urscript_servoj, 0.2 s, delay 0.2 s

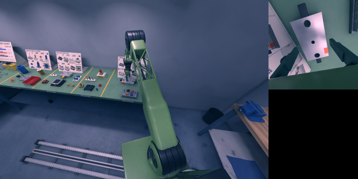R joints -1 58 83 2 42 -62, 982 30 77, -6 2 -100, -88 47 6, 104. Torso joints 816. Base. Camera 19 176 858, 67 -16 -72, -23 -97 0
servoj([-0.0259, 1.0065, 1.4503, 0.0382, 0.7394, -1.0878])
rq_move(0)
set_torso([0.816])
set_base([0.000, 0.000, 0.0000])

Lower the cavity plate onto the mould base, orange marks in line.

servoj([-0.0254, 1.0351, 1.4443, 0.0412, 0.7099, -1.1082])
